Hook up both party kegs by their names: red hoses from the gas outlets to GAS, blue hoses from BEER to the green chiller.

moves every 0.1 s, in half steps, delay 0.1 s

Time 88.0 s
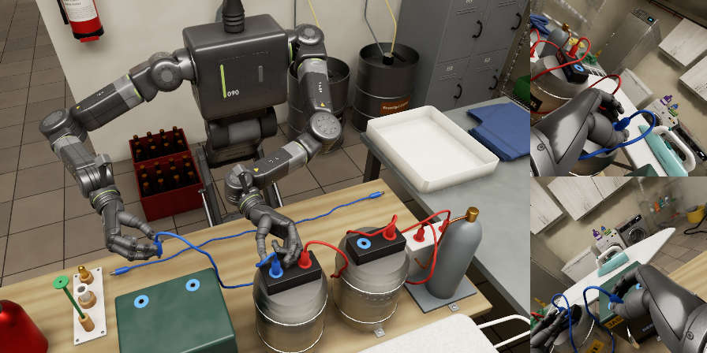C542 R435672389589535471470499405011t513532625i524558625m507558626r490543556l478542551e354668489 L500678384492519402400503509030t515476625i524431625m506431625r490459573l479461560e535673486

R509492518496540494500t502519493i498491496 L507480577503508499500r500501497e563512514
R504490518496542494500t502521493i498490496m499490496 L504476591505516498500r500502496e573516522
R507490517496540494500t503523491i498489495m499489495 L503476588510524495500r500501494e572526530
R510492519497540497500t503524491i498488495m499488495 L502482579514528496500r500499496
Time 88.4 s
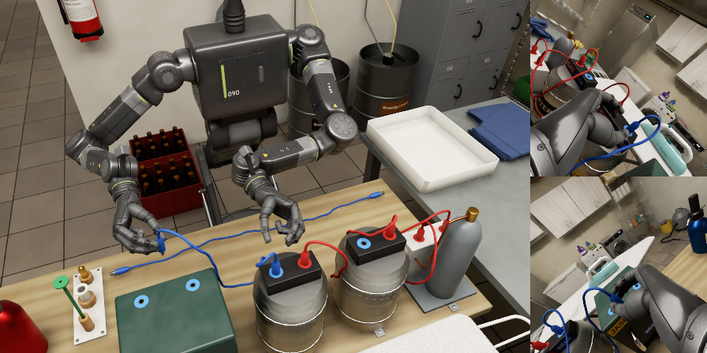C542 R435671391581531451449499414011t513532625i524558625m507559626r490543556l478542551e361685492 L500675397485521403401503516030t515476625i524431625m506431625r490461570l479461560e545675488

R513492517497540497500 L501486575515532495500r500499497
R513492517497540497500 L499488568515536495500
R514492515496538494500 L498492565517538493500e570490529
R515494512496538494500 L500492561518538496500e567484528
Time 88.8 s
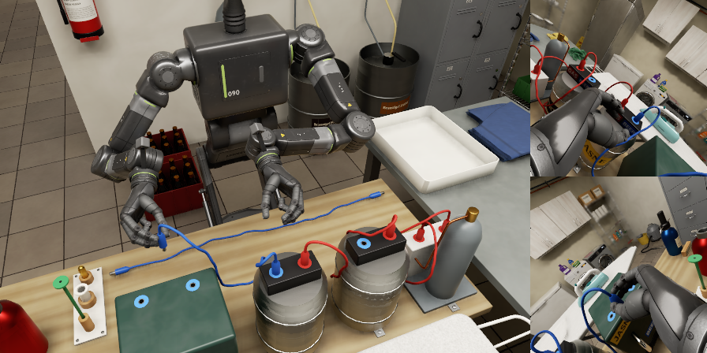C542 R436670393564528429426499433011t513532625i525557625m507559626r490543556l478542551e379702491 L499674412464533413408504540030t515476625i524431625m506431625r490460566l479461560e561679496

R518500504497534497500 L498490561519536494500e565480527
R521506495499530497500t503521493i497490496m499489495 L500492555517534495500e556482526
R524510487497528497500 L499492546512528496500e546482520
R526514480497524497500t503517495i497492497m499491496 L499494532510520497500
